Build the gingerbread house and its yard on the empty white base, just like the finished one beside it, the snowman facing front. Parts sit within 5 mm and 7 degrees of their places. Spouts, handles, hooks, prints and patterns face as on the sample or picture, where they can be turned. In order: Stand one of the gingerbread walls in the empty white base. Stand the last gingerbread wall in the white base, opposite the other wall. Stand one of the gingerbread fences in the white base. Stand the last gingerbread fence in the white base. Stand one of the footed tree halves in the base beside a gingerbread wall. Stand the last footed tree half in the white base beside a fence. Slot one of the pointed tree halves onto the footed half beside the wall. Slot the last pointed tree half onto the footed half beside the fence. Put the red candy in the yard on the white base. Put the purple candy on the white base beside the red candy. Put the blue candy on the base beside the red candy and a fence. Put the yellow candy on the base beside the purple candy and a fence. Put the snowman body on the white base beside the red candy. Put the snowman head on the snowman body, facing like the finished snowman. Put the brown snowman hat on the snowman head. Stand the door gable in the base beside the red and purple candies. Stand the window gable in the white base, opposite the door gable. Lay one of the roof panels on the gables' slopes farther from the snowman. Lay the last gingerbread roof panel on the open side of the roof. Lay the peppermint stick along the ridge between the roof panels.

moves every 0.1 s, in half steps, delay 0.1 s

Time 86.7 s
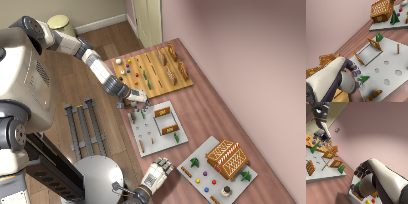C555 R491742337538574555543433560030t515524624i521569626m504569625r488570622l473572609e399693258 L468748415500600497402499481018t515470625i523437626m506437625r490460566l478461559e396702481

hold
L500500500
hold
hold
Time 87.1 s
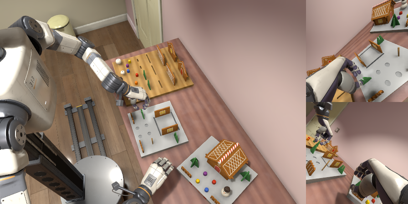C555 R491742337538574555543433560030t515524624i521569626m504569625r488570622l473572609e399693258 L468744415500600497402499481018t515470625i523437625m506437625r490460566l478461559e396701482

hold
hold
Lt499501500i500497501
Lt499510502i499487503m499507494
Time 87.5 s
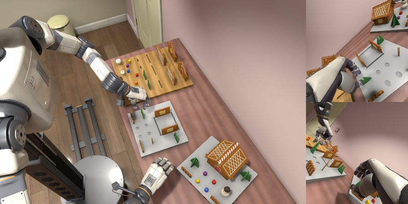C555 R491742337538574555543433560030t515524624i521569626m504569625r488570622l473572609e399693258 L468744415500600497402499481018t515470625i523437625m506437625r490460566l478461559e396701481

Lt499525502i497472502m499518476
Lt500535499i496465498m500519460
Lt501532496i493471495m501511460
Lt501520496m501502478
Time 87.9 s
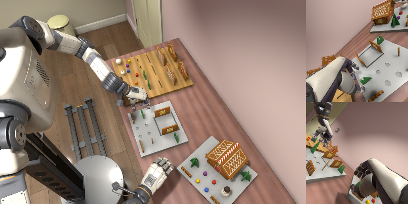C555 R491742337538574555543433560030t515524624i521569626m504569625r488570622l473572609e399693258 L468744415500600497402499481045t514492627i521410628m505455601r490460566l478461559e396701481

Lm501501491
Lm500499495
hold
hold
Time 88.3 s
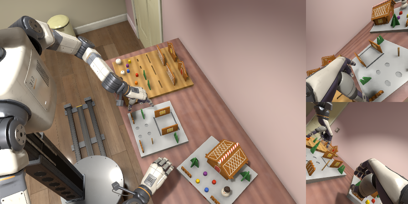C555 R491742337538574555543433560030t515524624i521569626m504569625r488570622l473572609e399693258 L468744415500600497402499481071t515512623i516394624m506458577r490460566l478461559e396701481

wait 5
L500498502t500498501i500502501
L501486516t500482502i500518502
L501472534t500483502
L502470565502498500500t500487500
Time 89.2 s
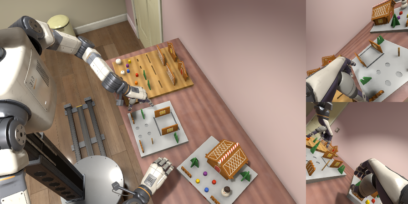C555 R491742337538574555543433560030t515524624i521569626m504569625r488570622l473572609e399693258 L468743416500600497402499481065t515508624i515399625m506456574r490460566l478461559e396701482

L503478589502496500500t500492499i500510499e475454561
L504486610502492500500t500490500i500511500e464444569
L505490616500492500500t500486500i500512500
L505496616500492500500t500488500i500512500
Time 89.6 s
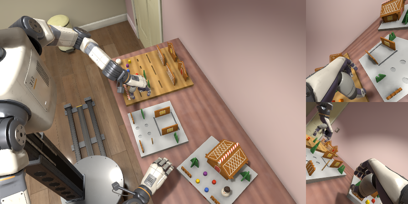C555 R491742337538574555543433560030t515524624i521569626m504569625r488570622l473572609e399693258 L468739432500600498402499479039t515491624i516418625m506456574r490460566l478461559e391692493

L506500618502494500500t500491500i500512500
L503502616502494500500t500491500i500505500
L504502618502492500500t500496500i500504500
L503504616502492500500t500497499i500505499m500500499r500500499
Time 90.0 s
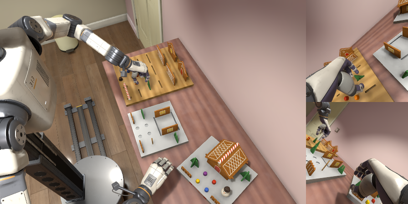C555 R491742337538574555543433560030t515524624i521569626m504569625r488570622l473572609e399693258 L469738456500600499403500474019t515478625i516432626m506456574r490460566l478461559e382681504

L505506614502492500500t500497500i499502500m500501500
L504514600t500495499i500504499m500500499e478454523
L503522579t500498500i500499500m500500501
L502530545i500499500
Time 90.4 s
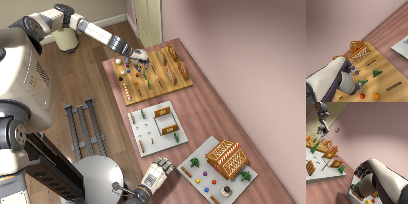C555 R491742337538574555543433560030t515524624i521569626m504569625r488570622l473572609e399693258 L470740478500600499405500469013t515473624i515434625m506457574r490460566l478461559e375671510

L502530518
L500522502
L500510498r500500501
hold
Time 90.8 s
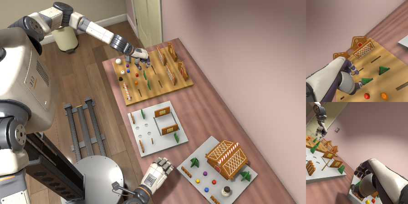C555 R491742337538574555543433560030t515524624i521569626m504569625r488570622l473572609e399693258 L470745484500600499405500469012t515472624i516433625m506457575r490460566l478461559e375670511

hold
hold
L500516500t500496500i500504500
L500530498
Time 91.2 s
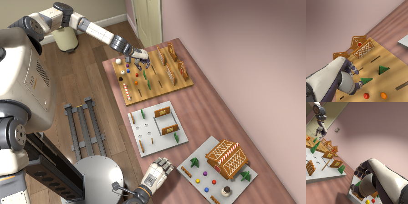C555 R491742337538574555543433560030t515524624i521569626m504569625r488570622l473572609e399693258 L470745484500600500405500469012t515472624i516433625m506457575r490460566l478461559e375670511

L498536498t500496500i500504500
L500528500t500497500i500504500
L500516500t500497500i500504500
Lt499497500i500505500
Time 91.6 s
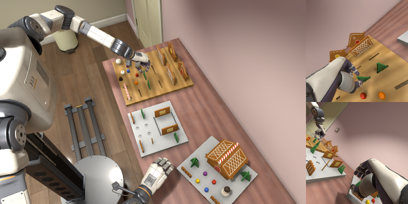C555 R491742337538574555543433560030t515524624i521569626m504569625r488570622l473572609e399693258 L470752484500600500405500469005t515467624i516439625m506457575r490460566l478461559e375674509

Lt499497500i500505500
L500500500t500496500i501505500
Lt500496500i500505500
Lt500496500i500505500
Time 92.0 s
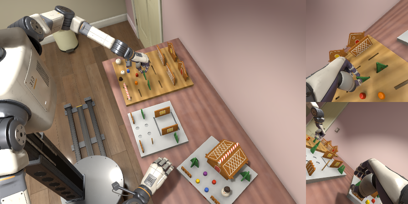C555 R491742337538574555543433560030t515524624i521569626m504569625r488570622l473572609e399693258 L470752484500600500405500469000t515464624i516444626m506457575r490460566l478461559e375674509

Lt500499499i500502499
L500492500t501495498i501506497m500500497r500500498l501499498
L500478502r500500497
L500464502t501491498i501506498m500500497l501500497
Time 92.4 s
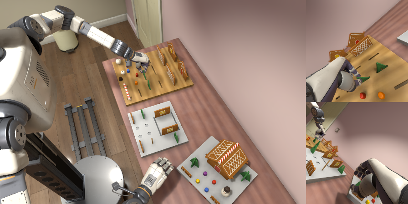C555 R491742337538574555543433560030t515524624i521569626m504569625r488570622l473572609e399693258 L470751484500600500405500469000t515464624i516447626m506456573r490460565l479461558e375674509

L500460500m500500497r500500497l500500498
L500468498i501507498m500500497r500500497l500500498
hold
Li501508497m500500497r500499498l500499498
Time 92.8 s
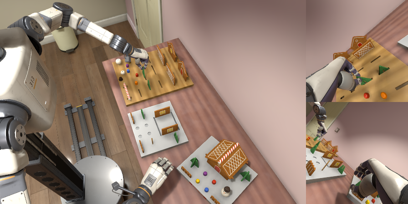C555 R491742337538574555543433560030t515524624i521569626m504569625r488570622l473572609e399693258 L470744484500600500405500469000t515462624i516446626m506456569r490460562l479460556e374670511

hold
hold
Lr499499498
L500498500
L500496500
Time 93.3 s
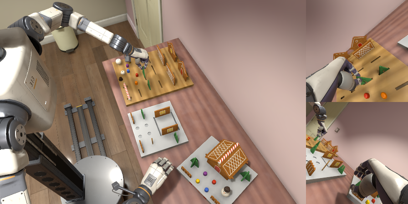C555 R491742337538574555543433560030t515524624i521569626m504569625r488570622l473572609e399693258 L470744484500600500405500469000t515462624i516446626m506456567r490459559l478459554e374670511

L502478498
L504458491
L510438473500502500500
L517432455502508500500
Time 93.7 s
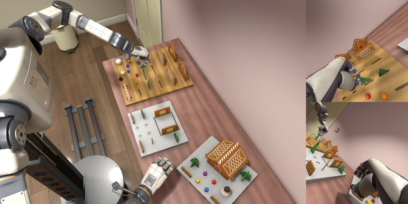C555 R491742337538574555543433560030t515524624i521569626m504569625r488570622l473572609e399693258 L470738483500600500405500469000t515462624i516446626m506456567r490459559l478459554e374669511

L524440433500520500500
L529454420500530500500
L530472415500536500500
L530484415500538500500e548520483
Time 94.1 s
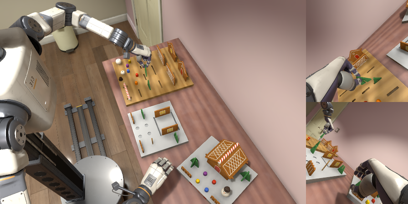C555 R491742337538574555543433560030t515524624i521569626m504569625r488570622l473572609e399693258 L475727469501600500401501484000t515462624i516446626m506456567r490459559l478459554e380670510

L529492420500538498500
L529496420500538498500
L529500418500538498500
L531500417500540498500
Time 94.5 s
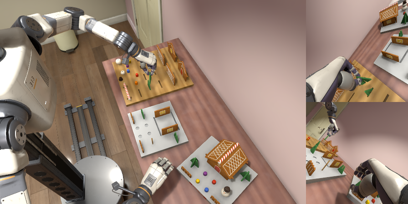C555 R491742337538574555543433560030t515524624i521569626m504569625r488570622l473572609e399693258 L481726452501600500401501511000t515462624i516446626m506456567r490459559l478459554e389674507

L531500419500538498500
L531500419500538498500
L529500418500538498500
L529500420498540498500
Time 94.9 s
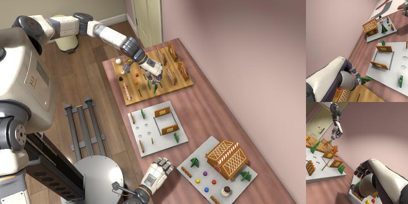C555 R491742337538574555543433560030t515524624i521569626m504569625r488570622l473572609e399693258 L488726436502600500407502537000t515462624i516446626m506456567r490459559l478459554e400679500

L529500418498540498500
L531500419498538498500
L531500417500538498500
L531500419500538498500
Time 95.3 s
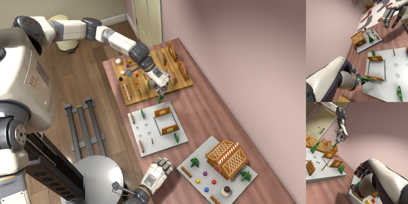C555 R491742337538574555543433560030t515524624i521569626m504569625r488570622l473572609e399693258 L494726420503600498420504560000t515462624i516446626m506456567r490459559l478459554e411681492

L529500418500538498500
L529500420498538498500e560494446
L529500418498538498500
L531500419498538498500
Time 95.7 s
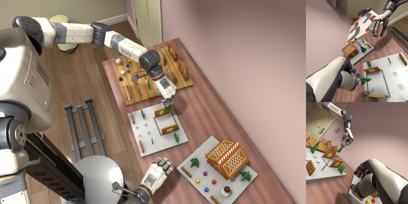C555 R491742337538574555543433560030t515524624i521569626m504569625r488570622l473572609e399693258 L500726403503600496439505579000t515462624i516446626m506456567r490459559l478459554e424681482

L532504413498536500500
L534508411500532500500
L529516418500522498500
L524522433500512498500
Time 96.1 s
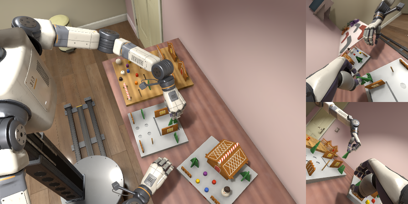C555 R491742337538574555543433560030t515524624i521569626m504569625r488570622l473572609e399693258 L507727386502600495460505591000t515462624i516446626m506456567r490459559l478459554e435680466

L514528462
L507528486
L500520500
L498510502
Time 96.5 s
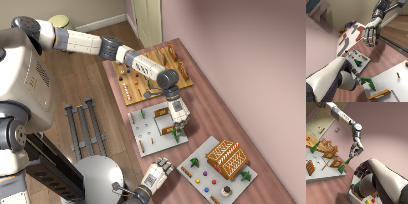C555 R491742337538574555543433560030t515524624i521569626m504569625r488570622l473572609e399693258 L509732379502600495463506593000t515462624i516446626m506456567r490459559l478459554e439682456

hold
hold
hold
L500506500500502500500
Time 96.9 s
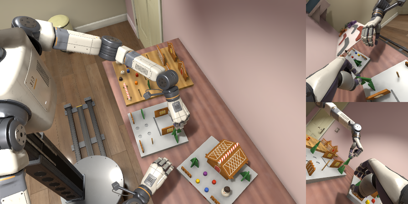C555 R491742337538574555543433560030t515524624i521569626m504569625r488570622l473572609e399693258 L509733379502600495463506593000t515462624i516446626m506456567r490459559l478459554e438682456

L498512500
L498514500
L498512500
L500510500
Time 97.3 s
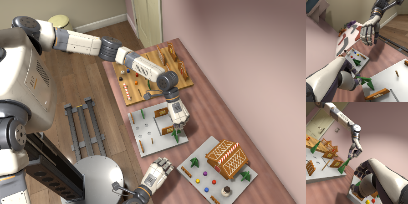C555 R491742337538574555543433560030t515524624i521569626m504569625r488570622l473572609e399693258 L509735379502600495464506593000t515462624i516446626m506456567r490459559l478459554e438683456

L500512500
L500516500
L500522500
L500522500500502500500
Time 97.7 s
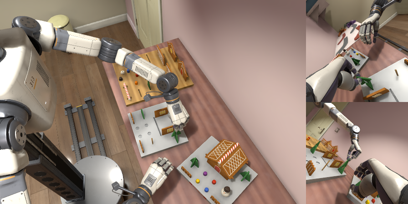C555 R491742337538574555543433560030t515524624i521569626m504569625r488570622l473572609e399693258 L509738379502600495463506593000t515462624i516446626m506456567r490459559l478459554e438684455

L500520500
L500516500
L500514500
L500512500
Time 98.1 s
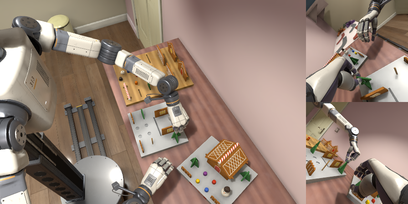C555 R491742337538574555543433560030t515524624i521569626m504569625r488570622l473572609e399693258 L509742379502600495464506593000t515462624i516446626m506456567r490459559l478459554e437685453

L500512500
L500512500
L500516500
L500518500500502500500
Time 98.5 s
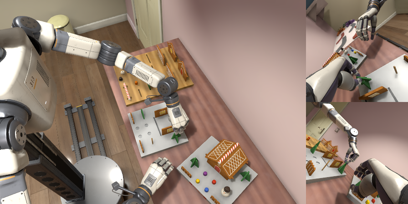C555 R491742337538574555543433560030t515524624i521569626m504569625r488570622l473572609e399693258 L509744379502600495464506593000t515462624i516446626m506456567r490459559l478459554e437686453

L500520500
L500518500500504500500
L500514500500504500500
L500508500500504500500
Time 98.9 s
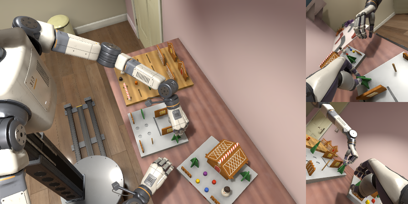C555 R491742337538574555543433560030t515524624i521569626m504569625r488570622l473572609e399693258 L509748379502600495466506594000t515462624i516446626m506456567r490459559l478459554e436687451

hold
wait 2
Lt501497499i501504499
L500500500t501500500i500501500
Lt500502500i500498500
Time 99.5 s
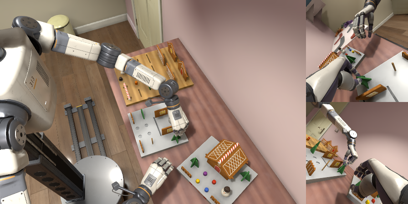C555 R491742337538574555543433560030t515524624i521569626m504569625r488570622l473572609e399693258 L509748379502600494467506594000t515462624i516445626m506456567r490459559l478459554e436688450

L500496500t500504500i499496500
L500484500t500511500i499488499m500500502r500500502l500500501
L501468504t500512500i499488499m500499503r500502503l500500502e506484517
L494458520500498500500t500506500i499492499m500499504r501502503
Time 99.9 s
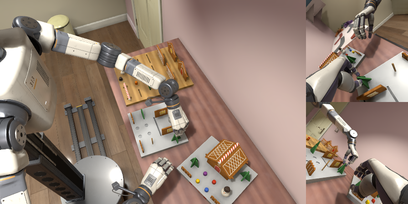C555 R491742337538574555543433560030t515524624i521569626m504569625r488570622l473572609e399693258 L509747379502600495467506594007t515469624i516439626m506456568r490459560l478459554e436687451

L485456542500494500500m500499503r500501503l500500502
L475466563500482500500m500500502r500500502
L472480576500470502500m500500502r500500502l500500502
L471492574500464502500r500500502
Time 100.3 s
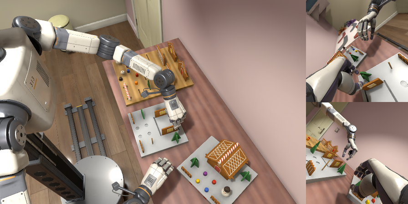C555 R491742337538574555543433560030t515524624i521569626m504569625r488570622l473572609e399693258 L505739388503600495460505591014t515473624i515433625m506456571r490460563l478459557e434685461

L474494569500460502500m500500502r500500502
L477496562500460502500r500499502l501501502
L477498562502460502500
L477500562502462502500m500501501
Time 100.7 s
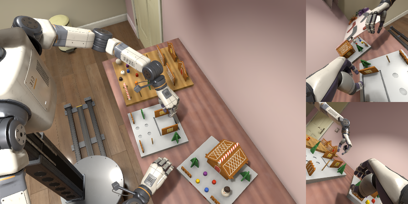C555 R491742337538574555543433560030t515524624i521569626m504569625r488570622l473572609e399693258 L500738402503600496436505577014t515473624i515433625m506456573r490460566l478460559e424686476

L475502563500462502500
L475500565500460500500
L475500563500460502500
L477500562502460502500e456500534
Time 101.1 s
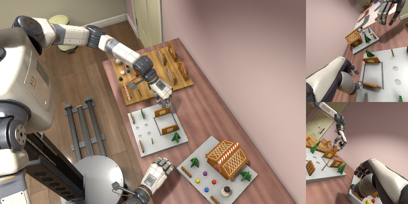C555 R491742337538574555543433560030t515524624i521569626m504569625r488570622l473572609e399693258 L495738415503600498418504557013t515473624i515433625m506457574r490460566l479460559e415687485

L477502562502462502500
L477502562500462502500
L475500565500460502500
L475500565500460502500
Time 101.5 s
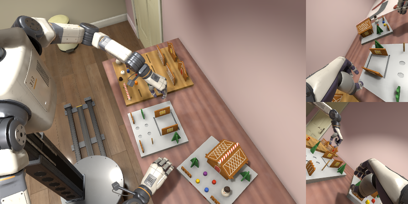C555 R491742337538574555543433560030t515524624i521569626m504569625r488570622l473572609e399693258 L490738427502600499406503533013t515473624i515433625m506457574r490460566l479460559e405688491

L475500565500460502500
L477502564500460502500
L477502562502462502500
L477502562500462502500
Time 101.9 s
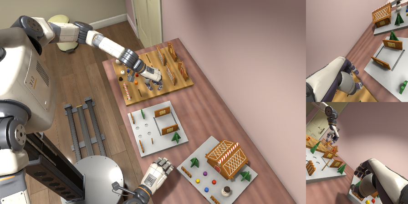C555 R491742337538574555543433560030t515524624i521569626m504569625r488570622l473572609e399693258 L485738441502600500400502506013t515473624i515433625m506457574r490460566l479460559e397688495

L475502565500462502500
L474504569500460502500
L473508572500462502500e467486519
L475516571500472502500
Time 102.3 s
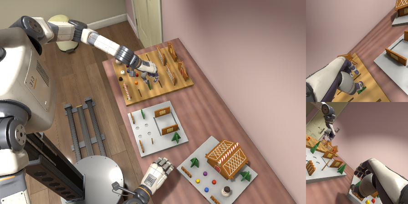C555 R491742337538574555543433560030t515524624i521569626m504569625r488570622l473572609e399693258 L480738454501600500402501479013t515473624i515433625m506457574r490460566l479460559e390687498

L477522564500484500500
L485530542
L493530516
L500522500
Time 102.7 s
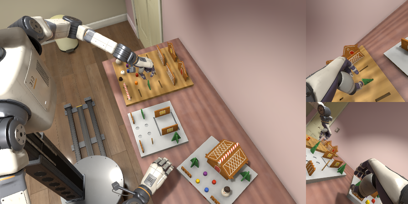C555 R491742337538574555543433560030t515524624i521569626m504569625r488570622l473572609e399693258 L476743465500600500405500469013t515473624i515433625m506457574r490460566l479460559e383684502

hold
hold
hold
hold
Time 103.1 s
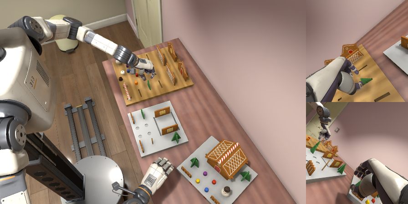C555 R491742337538574555543433560030t515524624i521569626m504569625r488570622l473572609e399693258 L476745464500600500405500469013t515473624i515433625m506457574r490460566l479460559e383685502

L500516500t500495500i500504500
L500530500
L500538500t500495500
L500530500t500496500i500504500
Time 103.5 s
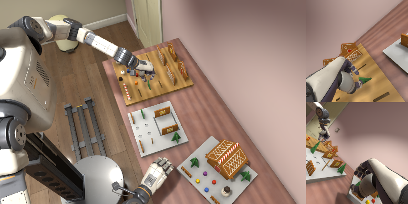C555 R491742337538574555543433560030t515524624i521569626m504569625r488570622l473572609e399693258 L476749464500600500405500469008t515469624i515436625m506457574r490460566l479460559e383686501

Lt500496500
L500506500t500496500i500504500
L500500500t500496500i501504500
Lt500496500i501504500
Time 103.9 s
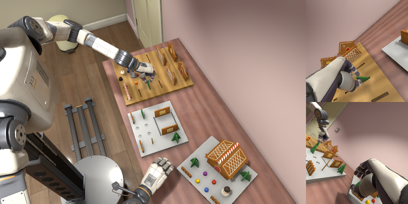C555 R491742337538574555543433560030t515524624i521569626m504569625r488570622l473572609e399693258 L476752464500600500405500469001t515464624i516440625m506457574r490460566l479460559e382688500

Lt500496500i501504500
Lt500496500i500504500
Lt500499500i500501500
L500492500t500495498i500504498m500500499r500500499l500500499
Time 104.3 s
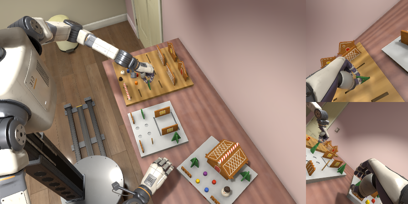C555 R491742337538574555543433560030t515524624i521569626m504569625r488570622l473572609e399693258 L476752464500600500405500469000t515461625i516443626m506457574r490460566l479460559e382688500

L500478500i501505498m500500497r500500497l500500497
L500464502t501493498i501506498
L500460500m500500497r500500497
L500468500500500502500m500500497r500500497l501499498
